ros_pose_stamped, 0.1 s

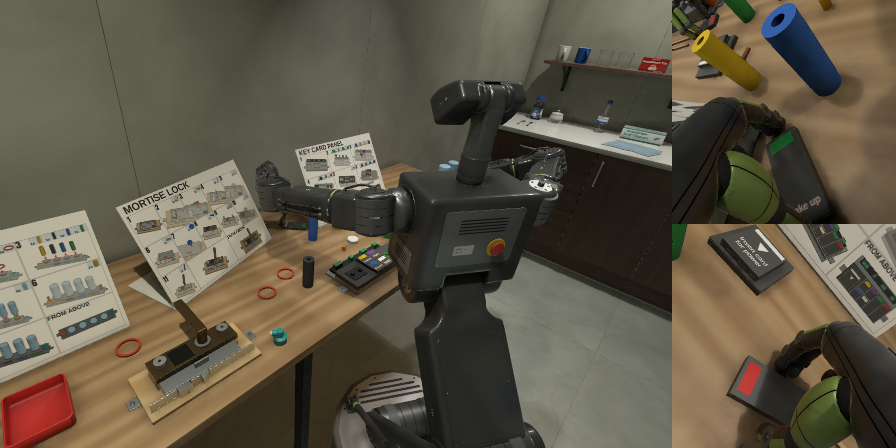R 496 -177 15, -1 0 -100, 66 75 0, 53, tips 15 13 124, 24 80 126, 6 80 125, -10 40 66, -21 39 59. L 530 320 14, 0 0 -100, 26 96 0, 96, tips 15 11 123, 24 -105 124, 6 -105 125, -10 -40 66, -21 -39 60. Base. Camera -643 504 703, 83 -24 -50, -24 -97 7
right_pose: {position: {x: 0.4963, y: -0.1766, z: 0.0146}, orientation: {x: -0.350, y: -0.937, z: 0.000, w: 0.003}}
right_gripper: {position: 0.0527}
right_thumb: {thumb_x: 0.0148, thumb_y: 0.0126, thumb_z: 0.1241}
right_index: {index_x: 0.0239, index_y: 0.0803, index_z: 0.1256}
right_middle: {middle_x: 0.0064, middle_y: 0.0804, middle_z: 0.1250}
right_ring: {ring_x: -0.0097, ring_y: 0.0399, ring_z: 0.0656}
right_little: {little_x: -0.0211, little_y: 0.0394, little_z: 0.0593}
left_pose: {position: {x: 0.5303, y: 0.3197, z: 0.0141}, orientation: {x: 0.133, y: 0.991, z: -0.001, w: 0.002}}
left_gripper: {position: 0.0960}
left_thumb: {thumb_x: 0.0148, thumb_y: 0.0113, thumb_z: 0.1232}
left_index: {index_x: 0.0236, index_y: -0.1047, index_z: 0.1243}
left_middle: {middle_x: 0.0063, middle_y: -0.1052, middle_z: 0.1253}
left_ring: {ring_x: -0.0097, ring_y: -0.0400, ring_z: 0.0656}
left_little: {little_x: -0.0213, little_y: -0.0387, little_z: 0.0596}
base: {forward: 0.0000, left: 0.0000, turn_left: 0.000}

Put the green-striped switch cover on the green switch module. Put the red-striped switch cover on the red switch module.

right_pose: {position: {x: 0.4966, y: -0.1770, z: 0.0142}, orientation: {x: -0.350, y: -0.937, z: 0.000, w: 0.003}}
right_gripper: {position: 0.0501}
right_thumb: {thumb_x: 0.0149, thumb_y: 0.0161, thumb_z: 0.1241}
right_index: {index_x: 0.0239, index_y: 0.0775, index_z: 0.1256}
right_middle: {middle_x: 0.0064, middle_y: 0.0776, middle_z: 0.1251}
right_ring: {ring_x: -0.0097, ring_y: 0.0399, ring_z: 0.0658}
right_little: {little_x: -0.0208, little_y: 0.0394, little_z: 0.0593}
left_pose: {position: {x: 0.5299, y: 0.3198, z: 0.0130}, orientation: {x: 0.132, y: 0.991, z: 0.000, w: 0.002}}
left_thumb: {thumb_x: 0.0148, thumb_y: 0.0079, thumb_z: 0.1240}
left_index: {index_x: 0.0236, index_y: -0.1012, index_z: 0.1248}
left_middle: {middle_x: 0.0061, middle_y: -0.1023, middle_z: 0.1253}
left_ring: {ring_x: -0.0098, ring_y: -0.0401, ring_z: 0.0656}
left_little: {little_x: -0.0208, little_y: -0.0388, little_z: 0.0589}
base: {forward: 0.0001, left: 0.0000, turn_left: 0.000}
